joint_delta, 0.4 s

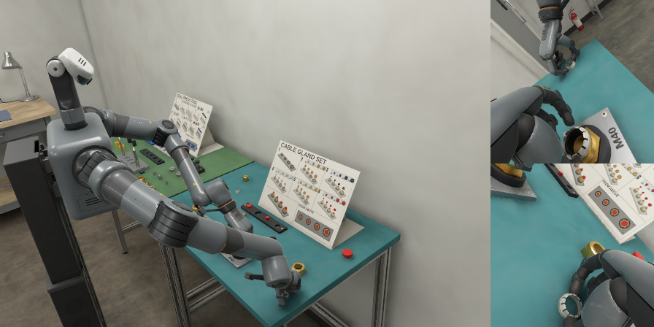R joints 41 78 -79 84 131 -22 -62, 508 -416 -1, 0 -1 -100, 76 65 -1, 16, tips 17 23 107, 26 66 108, 6 44 73, -13 40 65. L joints 67 21 -98 89 42 -29 37, 469 -166 46, 2 -1 -100, -34 94 -2, 26, tips 17 -17 108, 27 -75 109, 6 -44 71, -13 -41 64. Torso joints 802. Base. Camera 68 -1247 959, 34 82 -45, 90 -42 -9

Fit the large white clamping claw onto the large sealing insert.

R521526483537486506528496t501504500i500498500m500500496r500500497 L525550486561507509501500t500500500i500501500m500500504r500500502 T501 B500500500
